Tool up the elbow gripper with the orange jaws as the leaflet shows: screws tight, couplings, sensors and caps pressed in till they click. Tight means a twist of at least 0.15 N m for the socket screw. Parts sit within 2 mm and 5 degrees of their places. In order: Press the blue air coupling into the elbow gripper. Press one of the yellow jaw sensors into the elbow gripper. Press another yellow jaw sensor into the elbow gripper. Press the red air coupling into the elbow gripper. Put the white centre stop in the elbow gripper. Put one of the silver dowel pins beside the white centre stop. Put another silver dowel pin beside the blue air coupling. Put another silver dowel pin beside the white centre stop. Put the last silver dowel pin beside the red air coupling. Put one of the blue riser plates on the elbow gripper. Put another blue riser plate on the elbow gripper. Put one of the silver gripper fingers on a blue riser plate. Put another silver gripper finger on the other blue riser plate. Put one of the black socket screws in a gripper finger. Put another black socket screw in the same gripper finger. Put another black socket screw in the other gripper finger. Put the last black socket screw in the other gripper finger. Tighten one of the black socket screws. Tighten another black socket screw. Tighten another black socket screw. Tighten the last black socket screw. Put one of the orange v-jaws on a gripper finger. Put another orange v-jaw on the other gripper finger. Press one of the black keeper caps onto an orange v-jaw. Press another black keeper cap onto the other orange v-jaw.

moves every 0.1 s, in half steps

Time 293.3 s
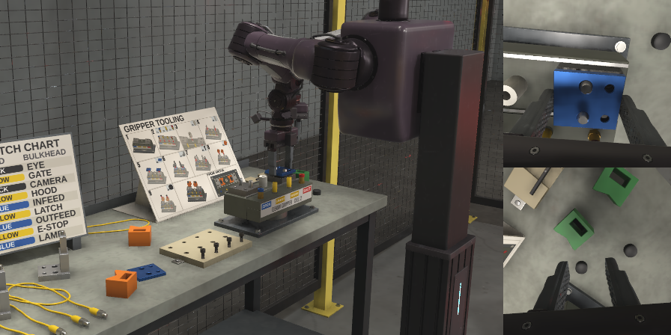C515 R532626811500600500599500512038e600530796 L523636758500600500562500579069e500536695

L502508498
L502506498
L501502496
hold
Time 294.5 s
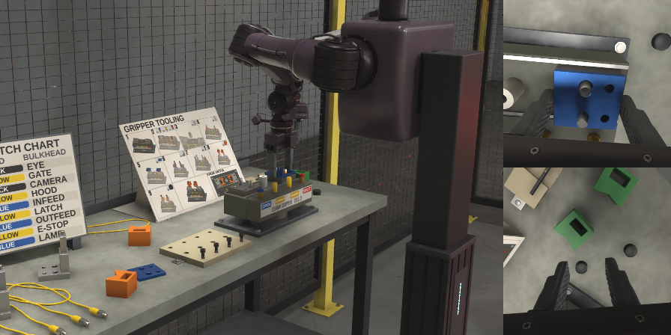C515 R532626811500600500599500512038e600530796 L523637759501600500562500579069e500536695

hold
hold
hold
L499494496
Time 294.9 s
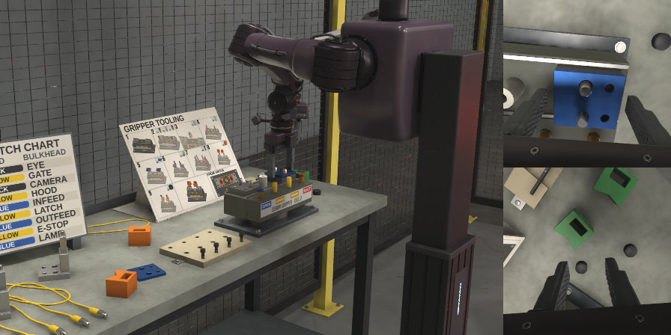C515 R532626811500600500599500512038e600530796 L523637759501600500562500579084e500536695

L499478494
L493462485
L479454468
L460454447
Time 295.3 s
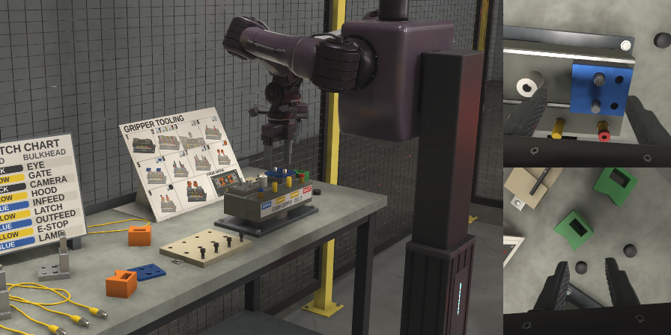C515 R532626812500600500599500512038e600530796 L520629754500600500562500579084e497532691

L444460426
L432470410
L427478403
L425484403e455476411
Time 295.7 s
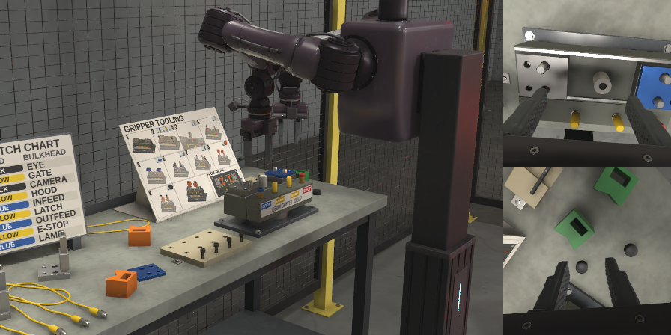C515 R532626811500600500599500512038e600530796 L506623738501600500562499579084e483526672

L427488403e462480408
L429490406
L432496410
L438500417
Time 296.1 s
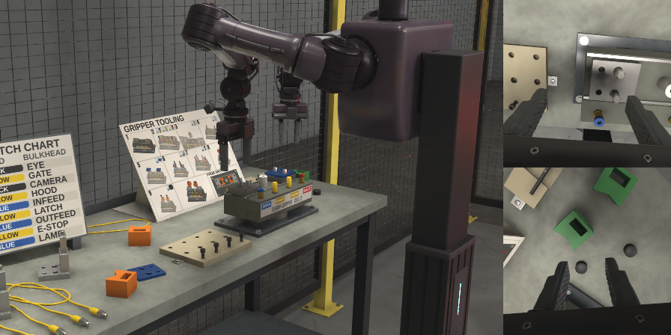C515 R532626811500600500599500512038e600530796 L489622715501600500562499579084e475523650

L449506431
L461514449498500502500
L477518468
L488516482
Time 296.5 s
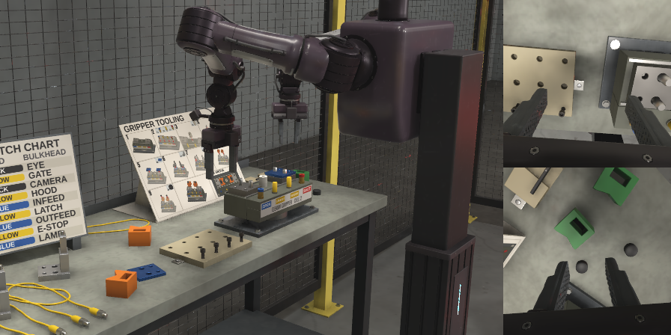C515 R532625811500600500599500512038e600530796 L481625705500600500562500579084e473525639

L496508493
hold
hold
hold
B501507500
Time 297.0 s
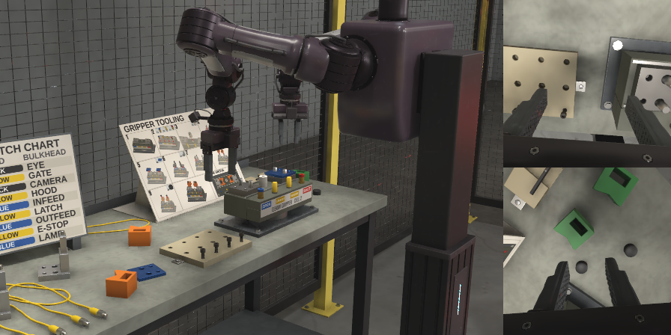C515 R532626811500600500599500512038e600530796 L481626705500600499562501579084e473525638

B502520501
B503534501
B503543501
B504547501
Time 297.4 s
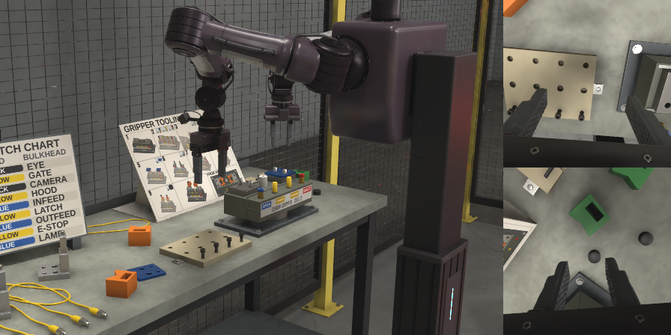C515 R523626802500600499599500512038e591529787 L472626696500600499562501579084e464525628

B504545501
B503536501
B502521501
hold
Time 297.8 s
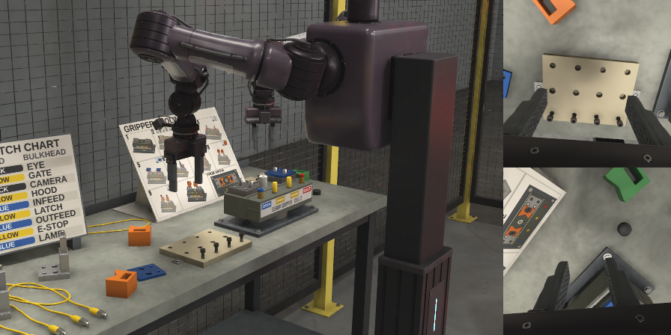C515 R510625788501600500599499513038e580530775 L459626682500600500561500579084e453525617

hold
hold
hold
hold
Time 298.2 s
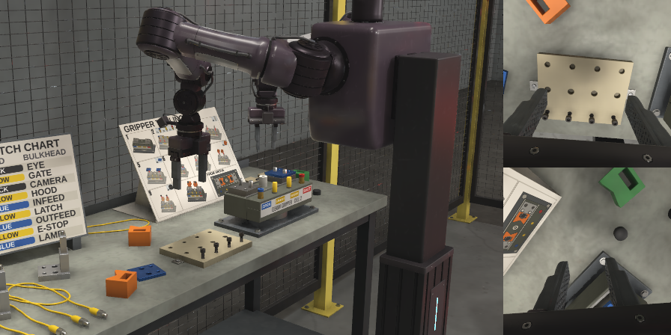C515 R513626791500600499599500513038e580530776 L462625685499600499561501579084e454525617

hold
hold
hold
hold
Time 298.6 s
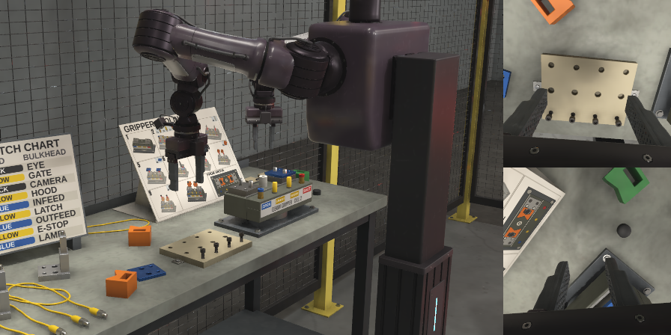C515 R511625789500600500599500513038e580530775 L460626683500600500561500579084e454525617

hold
R502498498 L497502484500492500505
L490508469500482500500
L483512459500464500500
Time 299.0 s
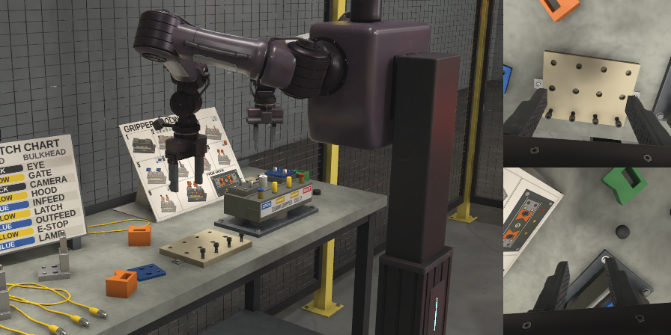C515 R512626790500600500599500513038e580530775 L460626682500600499558501582084e453526614

L480512451500448500500
L481514449500436500500
L481514449500428502500
L481514449500424502500e505512454
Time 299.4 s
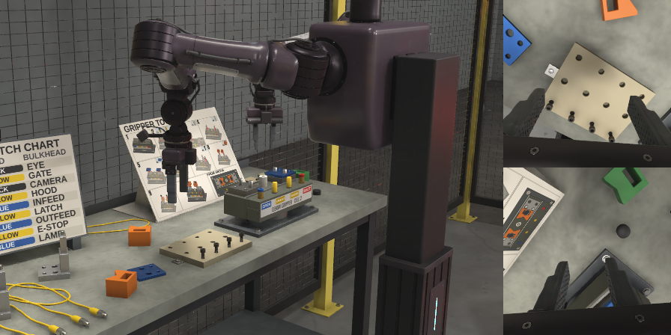C515 R511625790500600500599500513038e580530775 L455630670500600499511501599089e453531603

L482512453500422500500
L482512455500420500500
L483512457500420500500
L485512456500420500500
